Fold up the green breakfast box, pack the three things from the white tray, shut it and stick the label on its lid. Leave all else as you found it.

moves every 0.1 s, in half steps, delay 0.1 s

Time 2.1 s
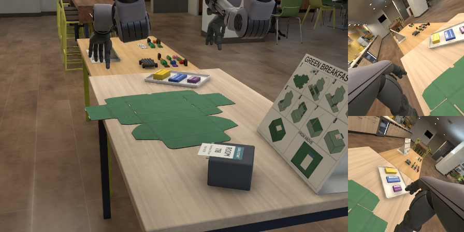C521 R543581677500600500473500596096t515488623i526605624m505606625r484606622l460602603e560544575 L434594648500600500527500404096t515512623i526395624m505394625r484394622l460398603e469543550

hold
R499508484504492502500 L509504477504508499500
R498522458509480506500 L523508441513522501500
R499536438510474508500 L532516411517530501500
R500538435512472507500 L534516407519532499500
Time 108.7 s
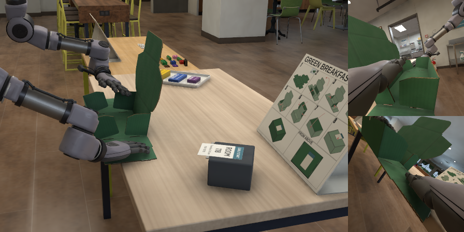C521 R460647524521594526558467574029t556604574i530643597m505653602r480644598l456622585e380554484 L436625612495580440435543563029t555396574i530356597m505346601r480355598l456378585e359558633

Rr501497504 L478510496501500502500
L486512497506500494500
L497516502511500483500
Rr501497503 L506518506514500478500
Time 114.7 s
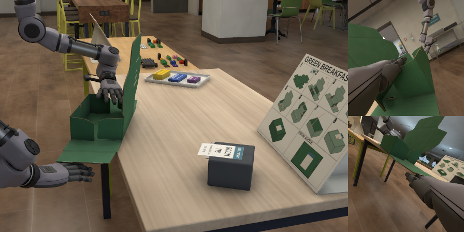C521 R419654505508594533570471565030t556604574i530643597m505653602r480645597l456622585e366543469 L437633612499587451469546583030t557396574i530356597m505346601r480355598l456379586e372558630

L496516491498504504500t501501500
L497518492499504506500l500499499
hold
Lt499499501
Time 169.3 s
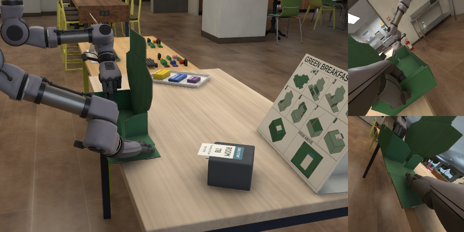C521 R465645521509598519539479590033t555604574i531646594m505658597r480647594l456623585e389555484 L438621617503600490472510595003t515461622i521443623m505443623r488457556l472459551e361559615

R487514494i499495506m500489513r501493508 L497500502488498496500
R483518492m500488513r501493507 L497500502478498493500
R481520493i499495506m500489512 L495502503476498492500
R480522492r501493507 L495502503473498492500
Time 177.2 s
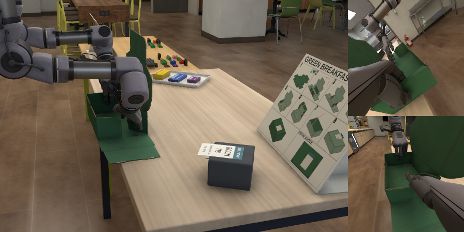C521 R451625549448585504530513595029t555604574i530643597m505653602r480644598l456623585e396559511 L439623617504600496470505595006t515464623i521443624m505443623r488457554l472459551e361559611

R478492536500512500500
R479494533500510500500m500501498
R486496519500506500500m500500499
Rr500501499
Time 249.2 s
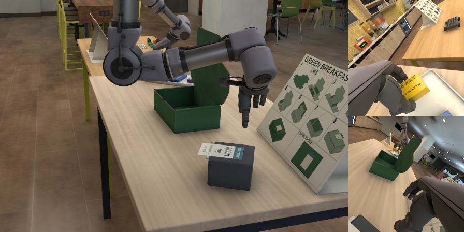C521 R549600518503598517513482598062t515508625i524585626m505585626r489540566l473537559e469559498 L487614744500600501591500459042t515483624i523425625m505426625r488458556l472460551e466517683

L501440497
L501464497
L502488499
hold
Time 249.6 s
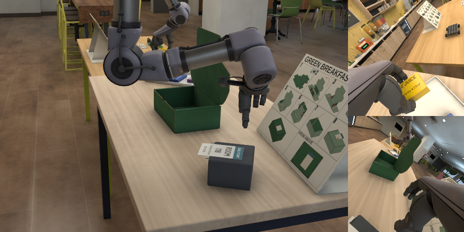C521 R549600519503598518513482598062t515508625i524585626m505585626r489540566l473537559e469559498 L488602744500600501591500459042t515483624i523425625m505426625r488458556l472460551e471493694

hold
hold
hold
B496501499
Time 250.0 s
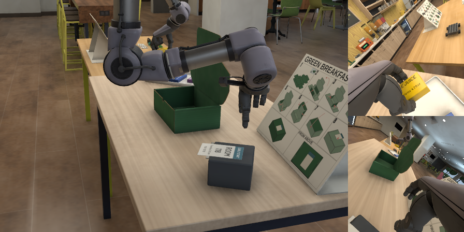C521 R549600518503598517513482598062t515508625i524585626m505585626r489540566l473537559e469559498 L488602743500600500591500460042t515483624i523425625m505426625r488458556l472460551e472492694

B486503495
B474506491
B461508487
B451511483
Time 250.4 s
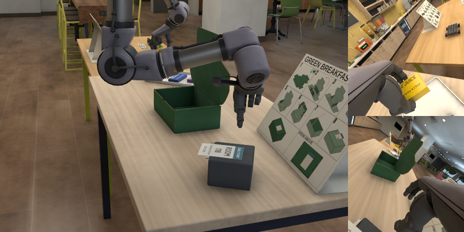C521 R544600519503598517514482597062t515508625i524585626m505585626r489540566l473537559e463559499 L485602744500600500591500458042t515483624i523425625m505426625r488458556l472460551e468492696

B445512480
B441514478
L498500501 B441514479
B441514479
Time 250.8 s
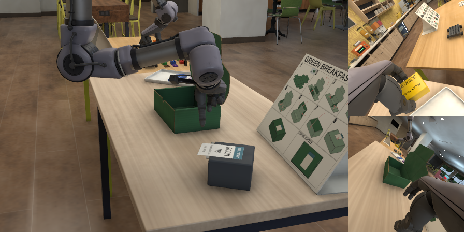C521 R518600521504598517520482596062t515508625i524585626m505585626r489540566l473537559e437559506 L472602750500600500588500453042t515483624i523425625m505426625r488458556l472460551e453492702

B447512481
B455510484
B465508488
B477505491
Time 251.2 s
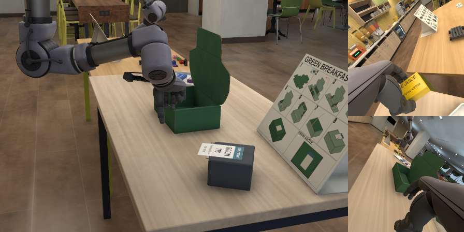C521 R492600525505598517525482595062t515508625i524585626m505585626r489540566l473537559e410559515 L460602756500600500585500448042t515483624i523425625m505426625r488458556l472460551e438492709

B490502496
hold
hold
hold
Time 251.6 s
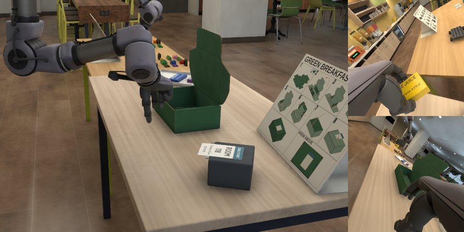C521 R486600526505598517527482595062t515508625i524585626m505585626r489540566l473537559e403559518 L458602758500600500585500447042t515483624i523425625m505426625r488458556l472460551e434492712

hold
hold
R500508500e500508500 L500506500e503506501
R500522500e500522500 L500522500e503520501
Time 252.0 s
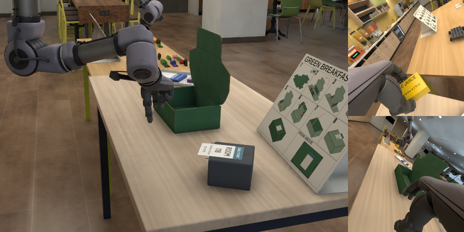C521 R486600526505598517527482595062t515508625i524585626m505585626r489540566l473537559e404559518 L458602758500600500585500447042t515483624i523425625m505426625r488458556l472460551e434492711

R500536500e500536500 L500536500e500536500
R500540500e500540500 L500540500e500542500
R500534500e500538500 L501536502e504532502
R500520500e500524500 L501520502e503518501
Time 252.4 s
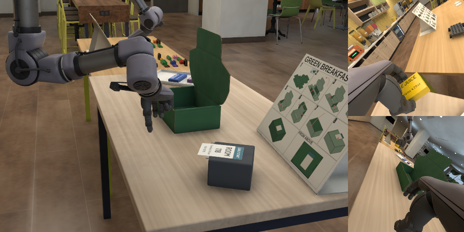C521 R486608526505598517527482595062t515508625i524585626m505585626r489540566l473537559e404566518 L458610758500600500585500447042t515483624i523425625m505426625r488458556l472460551e434499711

Le500506500
hold
hold
hold
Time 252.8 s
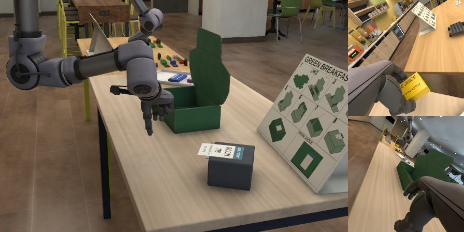C521 R486609526505598517527482595062t515508625i524585626m505585626r489540566l473537559e404568518 L458611758500600500585500447042t515483624i523425625m505426625r488458556l472460551e434502711

L502500496500502500500
L518504481500516500500
L534508465500532500500
L542508455500538500500
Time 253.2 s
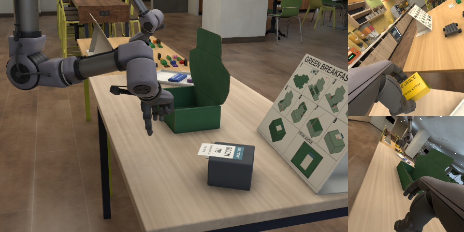C521 R486610527505598517527482595062t515508625i524585626m505585626r489540566l473537559e404568518 L461612755500600500580500440042t515483624i523425625m505426625r488458556l472460551e434501712

L541508453500538500500
L539508454500538500500
L540508449499538498500
L541506446499538498500
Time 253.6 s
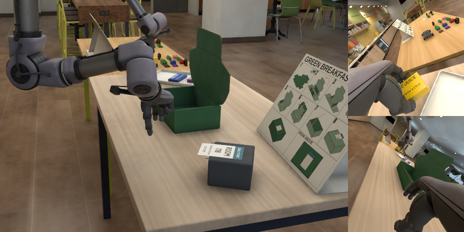C521 R486610526505598517527482595062t515508625i524585626m505585626r489540566l473537559e404568518 L469614745500600500559500419042t515483624i523425625m505426625r488458556l472460551e431504711

L540504445500538500500
L539504443500538500500
L537502440499538498500
L534500436499538498500
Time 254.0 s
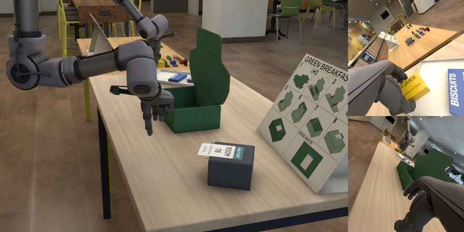C521 R486609526505598517527483595062t515508625i524585626m505585626r489540566l473537559e404568518 L478615732500600500533500405042t515483624i523425625m505426625r488458556l472460551e425511708

L534498432500538500500
L532496426500538500500
L528494423499538498500
L526492420499540498500
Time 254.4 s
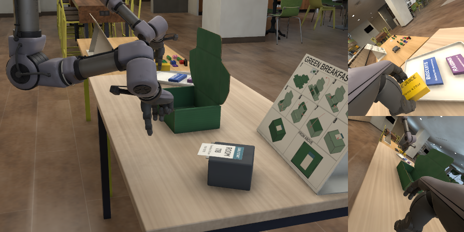C521 R486609526505598517527483595062t515508625i524585626m505585626r489540566l473537559e404568518 L485614716500600500504500400042t515483624i523425625m505426625r488458556l472460551e418521703

L522490418500538500500
L520488415500538500500
L518488418499538498500
L515486418499538498500
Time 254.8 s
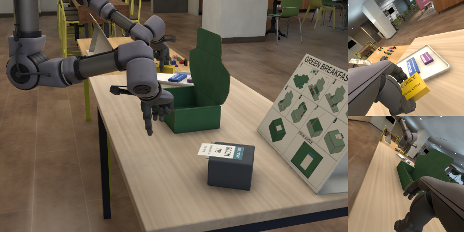C521 R486609526505598517527483595062t515508625i524585626m505585626r489540566l473537559e404568518 L490611698500600500474500403042t515483624i523425625m505426625r488458556l472460551e410532694

L512484420500536500500
L509484424500538500500t502487498m500507499r500499500
L508486425499538498500
L506486429499538498500
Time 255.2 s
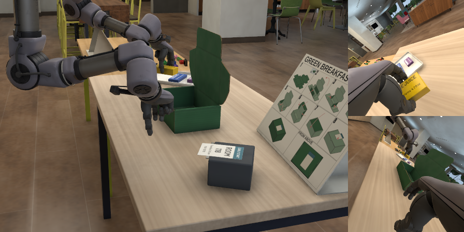C521 R486609526505598517527483595062t515508625i524585626m505585626r489540566l473537559e404568518 L492608681500600501448500415042t516483624i523425625m505426626r488457556l472460551e402542682

L505486432498540501500
L504486437498538501500
L502486441499538498500
L501490444500538500500
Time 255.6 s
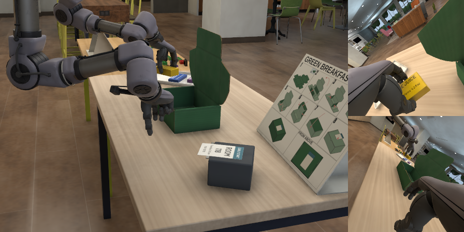C521 R486610527505598517527482595062t515508625i524585626m505585626r489540566l473537559e404568518 L493605666500600500425500434042t516483624i523425625m505426626r488457556l472460551e396548670

L502490453500536500500
L503494472499522498500
hold
L498500501498500501500
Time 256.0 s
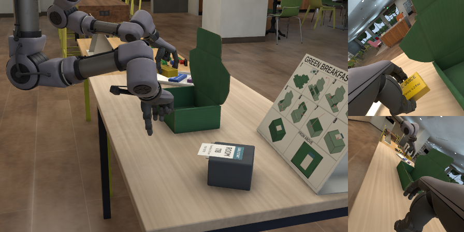C521 R486610526505598517527482595062t515508625i524585626m505585626r489540566l473537559e404568518 L494603657501600500413501451042t516483624i523425625m505426626r488457556l472460551e392550662

hold
hold
hold
hold
L502500499
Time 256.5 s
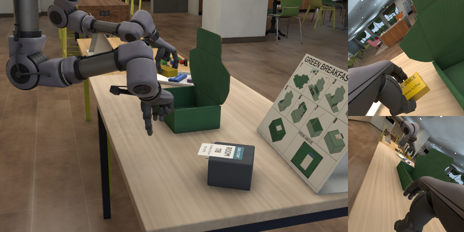C521 R486610526505598517527482595062t515508625i524585626m505585626r489540566l473537559e404568518 L493603658500600500413500451042t516483624i523425625m505426626r488457556l472460551e392549663

Lt500487498
hold
L500500500
hold
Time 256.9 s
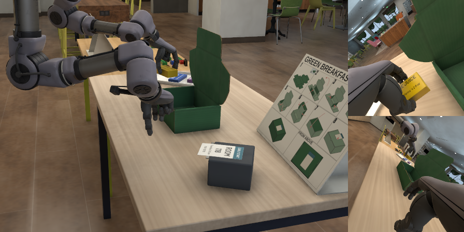C521 R486610526505598517527482595062t515508625i524585626m505585626r489540566l473537559e404568518 L494603657500600500413500451042t516483624i523425625m505426626r488457556l472460551e392550663

hold
L501496480500516500500
L501492461500532500500
L502492456500538500500
L501492458500540500500
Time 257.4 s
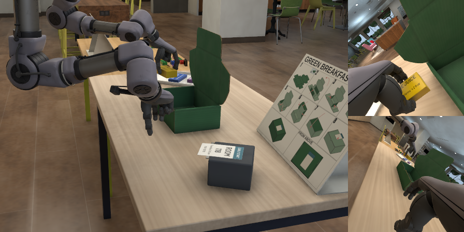C521 R486610526505598517527482595062t515508625i524585626m505585626r489540566l473537559e404568518 L494603653500600500408500461042t515483624i523425625m505426626r488457556l472460551e391550660

L503492462500540500500
L503494464500538500500
L504496466498538501500
L505496468497540499500
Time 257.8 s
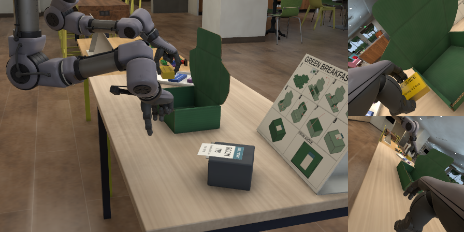C521 R486610526505598517527482595062t515508625i524585626m505585626r489540566l473537559e404568518 L494602645500600501401500490042t515483624i523425625m505426626r488457556l472460551e390551657

L506496469499538498500
L504498471500536500500
L508500468500538500500
L510500472500540500500
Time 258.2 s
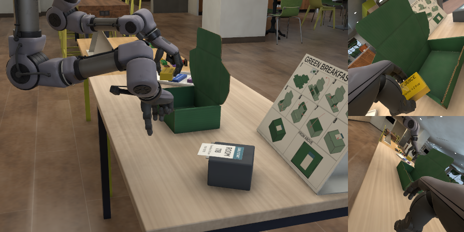C521 R486610526505598517527482595062t515508625i524585626m505585626r489540566l473537559e404568518 L495601638500600500402500519042t515483624i523425625m505426626r488457556l472460551e392552659

L511500473498538501500
L513500472498538501500
L513502472500538500500
L514502471500538500500
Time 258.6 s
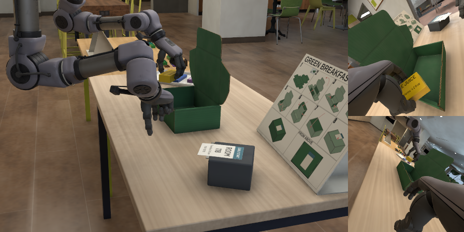C521 R486610527505598517527482595062t515508625i524585626m505585626r489540566l473537559e404568518 L497601631500600500412500547042t515483624i523425625m505426626r488457556l472460551e398554662

L516504470498538501500
L519504471498538501500
L519504471500538500500
L519506468500538500500
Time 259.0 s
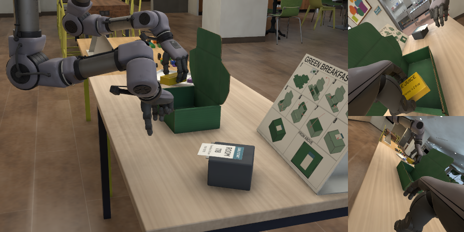C521 R486610526505598517527482595062t515508625i524585626m505585626r489540566l473537559e404568518 L501602625500600500429500571042t515483624i523425625m505426626r488457556l472460551e407557661

L521506467500538500500
L522510468500536500500
L518534476500528500500
L512562485498516501500
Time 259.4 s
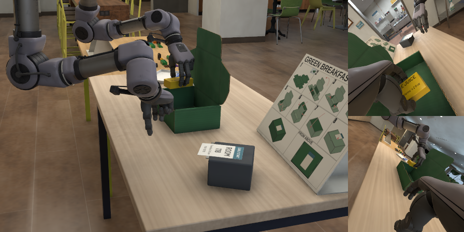C521 R486610526505598517527483595062t515508625i524585626m505585626r489540566l473537559e404568518 L505604618500600501453500588042t515483624i523425625m505426626r488457556l472460551e417563655

L503586493498506501500
L500596500500502500500
L500574500
L500540500
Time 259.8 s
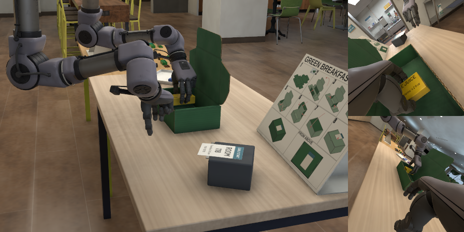C521 R486610526505598517527483595062t515508625i524585626m505585626r489540566l473537559e404568518 L507622616499600500460500592042t515483624i523425625m505426626r488457556l472460551e420566647

L498528501
L498522501
L500512500
hold
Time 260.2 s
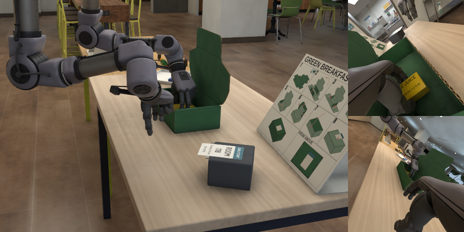C521 R486610526505598517527482595062t515508625i524585626m505585626r489540566l473537559e404568518 L506630616500600500460500592042t515483624i523425625m505426626r488457556l472460551e421566645

hold
Lt500490499i500505499m500505498
Lt500497500i500502500m500502500
Lt500501500i500499500m500499500
hold
Li500499500m500499500
Lt500501500i500499500m500499500
Lt500503500i500497500m500497500
Lt500506500i501494500m500492500r500501503l500501502
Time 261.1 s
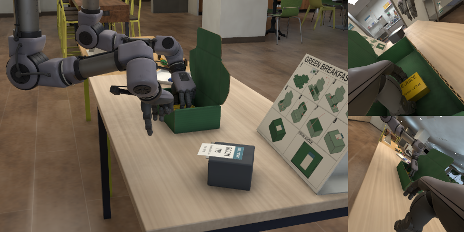C521 R486610526505598517527482595062t515508625i524585626m505585626r489540566l473537559e404568518 L507630616500600500460500592047t515486624i523423625m505424626r488457556l472460551e421566645

Lt500507500i501492500m500491500r500502506l500501504
Lt500504500r500503507l500501504
Lr500502506l500501504
Lr500501504l500501504
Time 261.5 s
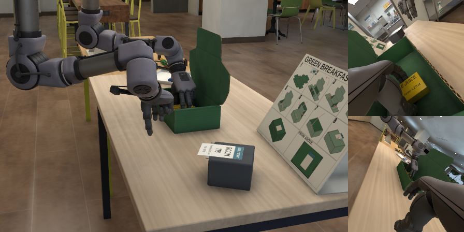C521 R486610526505598517527482595062t515508625i524585626m505585626r489540566l473537559e404568518 L507630616500600500460500592062t515492624i524415625m505415626r489460563l473461555e421566645

L500498500l500501503
L500482500l500501502
L500462500t500499500i500501500m500501499r500500501
L499434503
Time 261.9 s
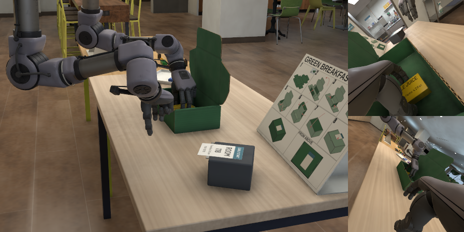C521 R486610526505598517527482595062t515508625i524585626m505585626r489540566l473537559e404568518 L507627616500600500460500591062t515492624i524415625m505414626r489460565l473462559e421566646

L497414502t500501500i500499500m500499500
L480416506500506500500
L458436516500512500500
L436462533500516500500
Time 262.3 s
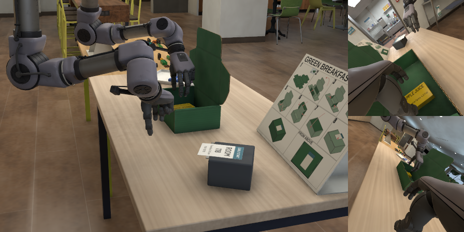C521 R486609526505598517527482595062t515508625i524585626m505585626r489540566l473537559e404568518 L504610617501600500462500593063t515493624i524414625m505414625r489460566l473462559e418564652

L425482553500516500500
L436492574498510501500
L459498590
L486504598498496501500
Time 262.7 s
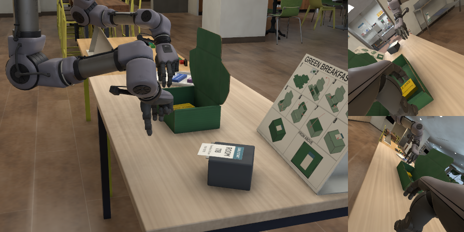C521 R486610526505598517527482595062t515508625i524585626m505585626r489540566l473537559e404568517 L489606630501600500471500596064t515493624i524414625m505414626r489460566l473462559e411548678

L507512597498492501500
L519520600500492500500
L526522600500492500500
L528522599500490500500
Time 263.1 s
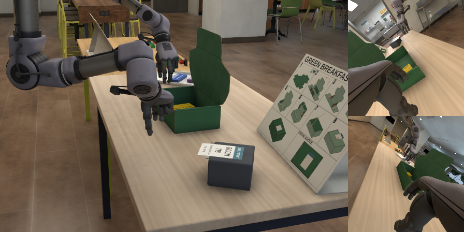C521 R486610527505598517527482595062t515508625i524585626m505585626r489540566l473537559e404568518 L491609652500600500466500594064t515493624i524414625m505414626r489460566l473462559e424518706

L527522598500486500500
L523518600500482500500
L521512599501478502500
L519508600501474502500
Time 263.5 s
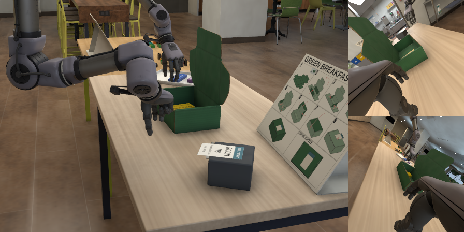C521 R486609526505598517527482595062t515508625i524585626m505585626r489540566l473537559e404568518 L497614674500600500455500589064t515493624i524414625m505414626r489460566l473462559e437504711

L518506599500472500500
L517502602500470500500
L516500600500468500500
L516500603500466500500
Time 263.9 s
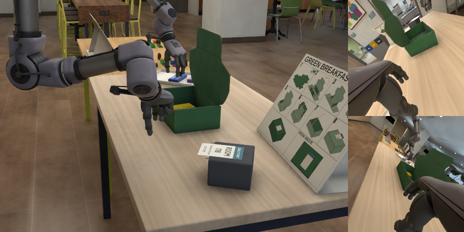C521 R486610526505598517527482595062t515508625i524585626m505585626r489540566l473537559e404568518 L501615696500600500437500578064t515493624i524414625m505414626r489460566l473462559e442501711

L513498602500464500500
L513498602500464500500
L514496601501464502500
L514496601503464501500
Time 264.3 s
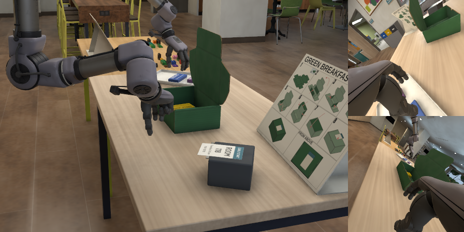C521 R486610526505598517527482595062t515508625i524585626m505585626r489540566l473537559e404568518 L505614719500600499418500557064t515493624i524414625m505414626r489460566l473462559e441504711

L515496591502468499500
L507500558500478500500
L502502518
hold
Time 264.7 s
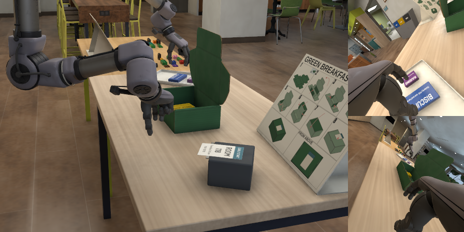C521 R486610527505598517527482595062t515508625i524585626m505585626r489540566l473537559e404568518 L507613735500600499408500540064t515493624i524414625m505414626r489460566l473462559e441511708

L500500500
hold
L500506500
L500542500502502499500
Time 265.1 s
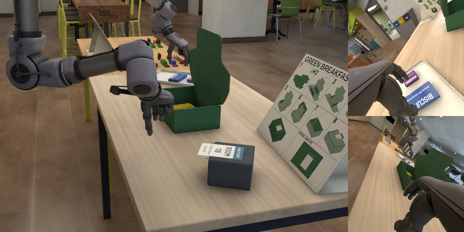C521 R486610527505598517527482595062t515508625i524585626m505585626r489540566l473537559e404568518 L507614735500600500409500540064t515493624i524414625m505414626r489460566l473462559e441511708

L499576498
L499572491
L502546496
L502530503
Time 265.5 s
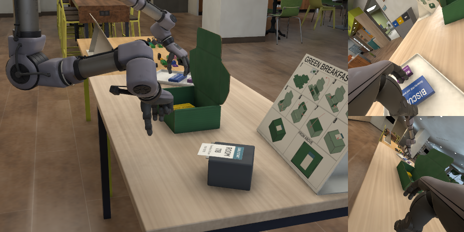C521 R486609526505598517527483595062t515508625i524585626m505585626r489540566l473537559e404569518 L507626734500600500409500541064t515493624i524414625m505414626r489460566l473462559e443526701

L500526500
L499518498
hold
hold
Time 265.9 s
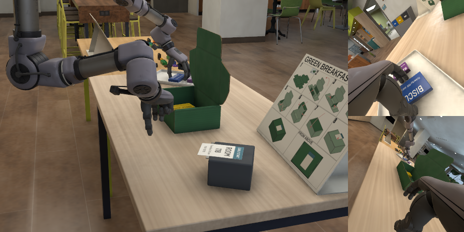C521 R486609526505598517527482595062t515508625i524585626m505585626r489540566l473537559e404568518 L507631734500600500409500541064t515493624i524414625m505414625r489460566l473462559e449532697

hold
Lt500498500i500502500m500502500
Lt500495500i499505500m500505500
Lm500505500
Lt500495500i500505500m500505500
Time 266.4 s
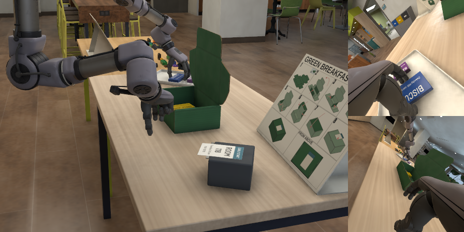C521 R486610526505598517527482595062t515508625i524585626m505585626r489540566l473537559e404568518 L507631734500600500409500541060t515491624i524416625m505416626r489460566l473462559e449532697

Lt500496500i500505500m500505500
Lt500496500i500505500m500505500
Lt500501500i500501500m500505500
Lt500498500m500501500
